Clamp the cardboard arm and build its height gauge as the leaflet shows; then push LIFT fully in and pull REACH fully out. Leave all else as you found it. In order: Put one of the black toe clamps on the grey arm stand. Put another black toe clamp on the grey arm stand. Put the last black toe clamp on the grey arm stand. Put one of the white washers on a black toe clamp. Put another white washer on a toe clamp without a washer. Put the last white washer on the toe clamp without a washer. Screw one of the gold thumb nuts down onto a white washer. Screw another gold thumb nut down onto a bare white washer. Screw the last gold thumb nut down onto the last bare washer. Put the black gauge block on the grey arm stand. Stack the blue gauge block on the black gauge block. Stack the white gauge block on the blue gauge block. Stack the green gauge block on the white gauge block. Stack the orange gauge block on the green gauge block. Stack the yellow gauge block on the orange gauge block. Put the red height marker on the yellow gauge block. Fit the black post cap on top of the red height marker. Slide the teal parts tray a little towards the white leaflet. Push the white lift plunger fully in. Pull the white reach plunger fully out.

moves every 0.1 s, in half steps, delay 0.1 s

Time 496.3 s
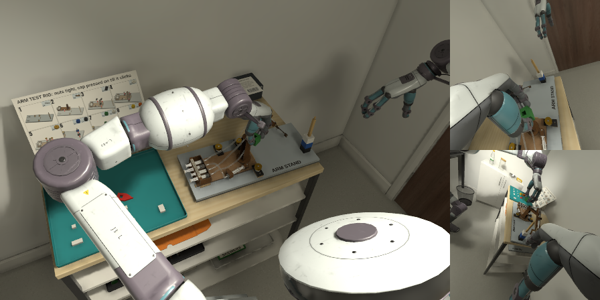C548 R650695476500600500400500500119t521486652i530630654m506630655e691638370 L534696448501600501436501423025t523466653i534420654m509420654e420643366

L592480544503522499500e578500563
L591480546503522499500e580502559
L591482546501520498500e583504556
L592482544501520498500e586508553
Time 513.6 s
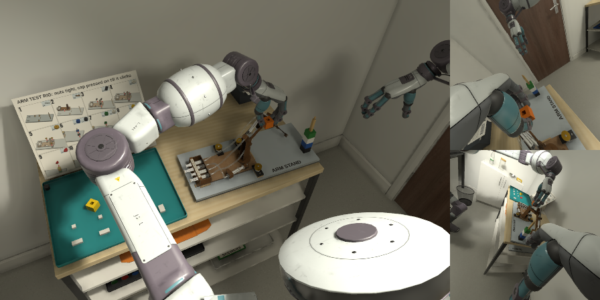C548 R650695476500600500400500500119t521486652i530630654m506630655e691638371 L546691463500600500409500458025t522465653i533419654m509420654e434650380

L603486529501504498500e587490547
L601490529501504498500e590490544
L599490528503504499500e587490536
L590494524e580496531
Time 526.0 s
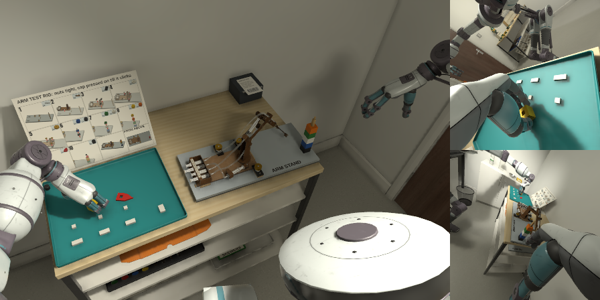C548 R650695476500600500400500500119t521486652i530630654m506630655e691638370 L396740406508597524406499535025t521464653i533419654m509419654e383678299

L500486500
L500482500
L500476500
L500466500
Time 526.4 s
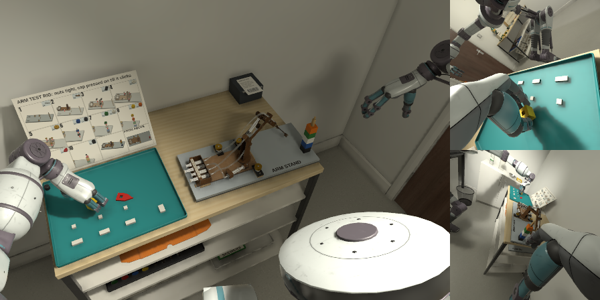C548 R650695476500600500400500500119t521486652i530630654m506630655e691638370 L396738406508597524406499535025t521464653i533419654m509419654e383678298

L500460500
L500460500
L500470500
hold
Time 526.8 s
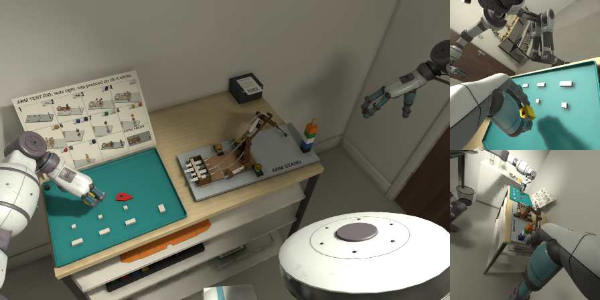C548 R650695476500600500400500500119t521486652i530630654m506630655e691638370 L396729406508597524406499535025t521464653i533419654m509419654e383677298

hold
hold
hold
L524490510500496500500
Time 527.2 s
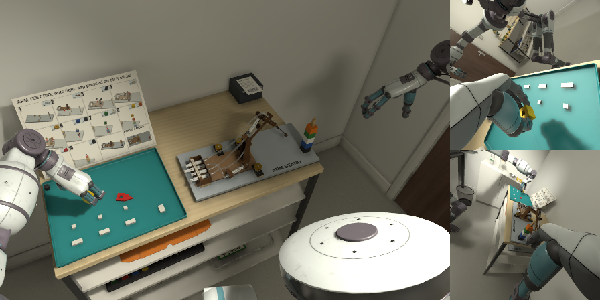C548 R650695476500600500400500500119t521486652i530630654m506630655e691638370 L396728406508597524406499535025t521464653i533419654m509419654e383676298

L553480520500494500500e500488506
L575472527500492500500
L590468533500490500500
L597472533501490498500
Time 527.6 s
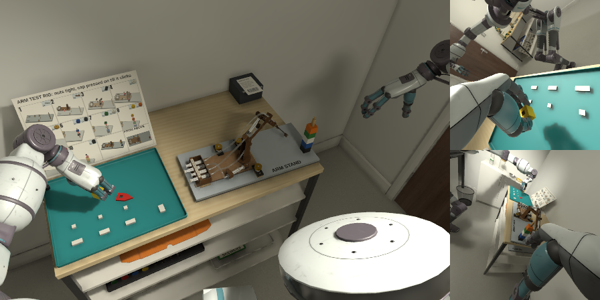C548 R650695476500600500400500500119t521486652i530630654m506630655e691638370 L406724410507597524405499531025t521465653i533419654m509419654e383675300

L597472533501490498500
L597474533501490498500
L598474536501490498500
L598474536501488498500e508492538
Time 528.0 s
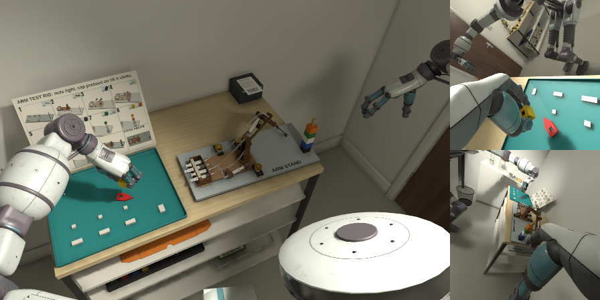C548 R650695476500600500400500500119t521486652i530630654m506630655e691638371 L427718417505597524403499524025t521464653i533419654m509419654e384675306

L600474535501488498500e510486543
L598474534501490498500e512488548
L598476536501490498500e513492547
L598476536503490499500e517490553
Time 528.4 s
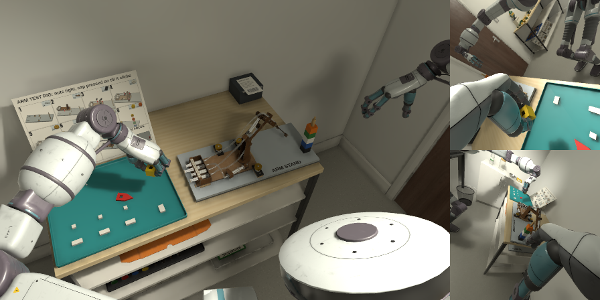C548 R650695475500600500400500500119t521486652i530630654m506630655e691638371 L448712425503597524401500515025t521464653i533419654m509419654e386672316

L598476534503490499500e520488556
L598478534501490498500e523488559
Re501508503 L598478536501490498500
L598478536501488498500
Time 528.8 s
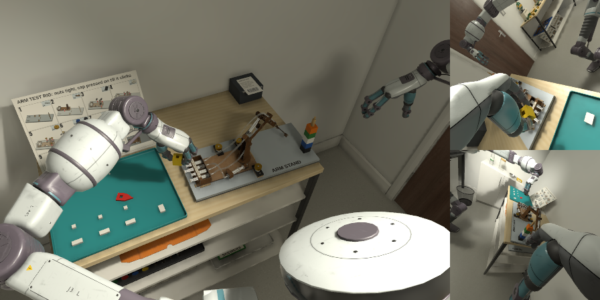C548 R650695475500600500400500500119t521486652i530630654m506630655e691637371 L470707432502597524400500508025t521464653i533419654m509419654e391670329

L600478537501488498500e533482566
L600474537503490499500e536476565
L598476534503490499500e539480564
L598480534501490498500e544478566
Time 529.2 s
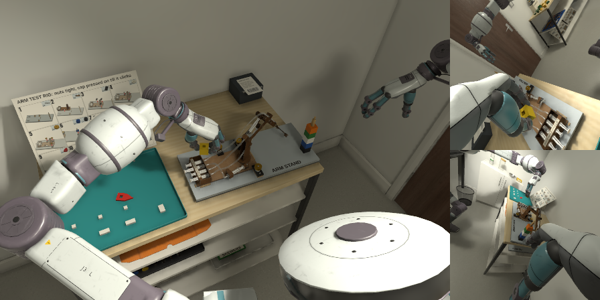C548 R650695476500600500400500500119t521486652i530630654m506630655e691639371 L492702440500597524400500499025t521464653i533419654m509419654e398666344

L600478537503488499500e549472566
L598482536502488501500e551476564
L598480536502490501500e556476564
L600480537501490498500e560474564
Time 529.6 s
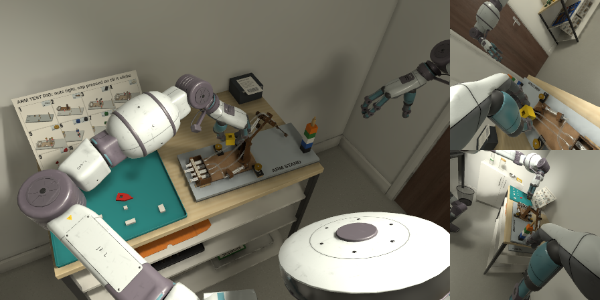C548 R650695476500600500400500500119t521486652i530630654m506630655e691638371 L513697448498597524400500491025t521464653i533419654m509419654e409661358

L600480537501490498500e564474561
L600482537503490499500e567474558
L600482537503488499500e570472555
L600484537502488501500e574472552
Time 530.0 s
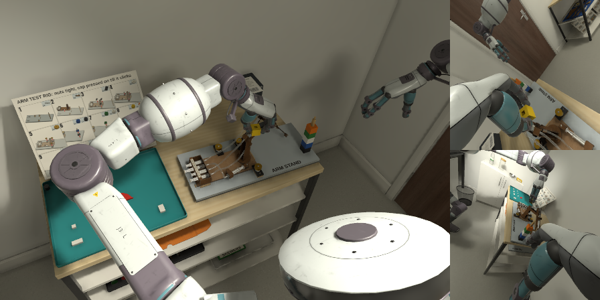C548 R650695476500600500400500500119t521486652i530630654m506630655e691639371 L535693455496597524401500483025t521464653i533419654m509419654e423655372

L599482539503490499500e582472553
L600486537503490499500e585476550
L600488537503488499500e586474544
L598492536502488501500e587478540
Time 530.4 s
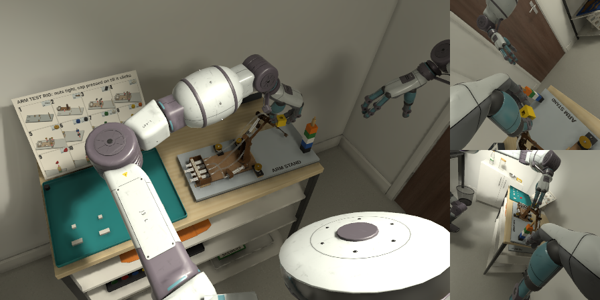C548 R650695476500600500400500500119t521486652i530630654m506630655e691638371 L557689463494597523403500475025t521464653i533419654m509419654e441648384

L595488537503490499500e589478537
L585496531503492499500
L569500526503492499500
L550502521503494499500
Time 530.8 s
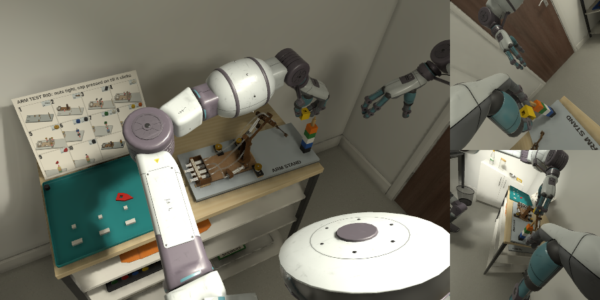C548 R650695476500600500400500500119t521486652i530630654m506630655e691639371 L577687470492597523405500468025t521464653i533419654m509419654e460644392

L533504516503496499500
L521508511
L515510506500498500500e517498505
L511508505e514496503
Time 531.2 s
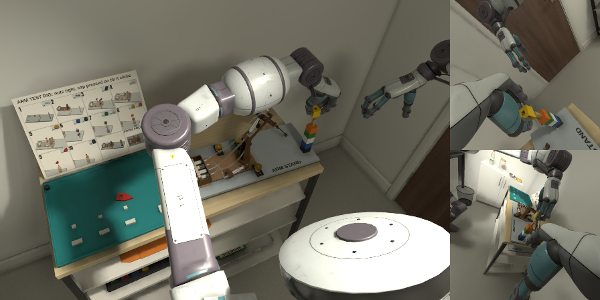C548 R650695476500600500400500500119t521486652i530630654m506630655e691638371 L586688474492597523407501465025t521464653i533419654m509419654e469644395

L509504504e506498500
L506504502
hold
L500500500
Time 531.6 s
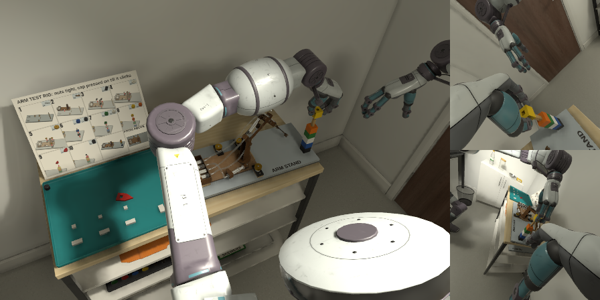C548 R650695475500600500400500500119t521486652i530630654m506630655e691639371 L588690474492597523407500464025t521464653i533419654m509419654e471644395

hold
hold
hold
L500502500
L500506500502498501500
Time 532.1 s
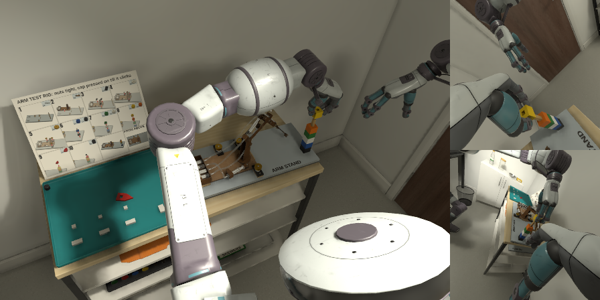C548 R650695476500600500400500500119t521486652i530630654m506630655e691639370 L588690474492597523407501464025t521464653i533419654m509419654e471644395

L500510500
L500514500500500500500
L500516500
L500514500
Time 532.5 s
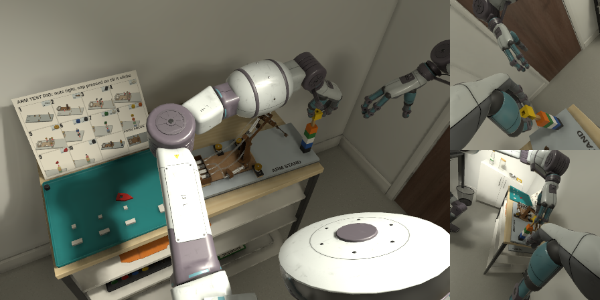C548 R650695475500600500400500500119t521486652i530630654m506630655e691639371 L588692474491597523407501463025t521464653i533419654m509419654e471645395

L500510500
L500506500
L500506500
L500506500
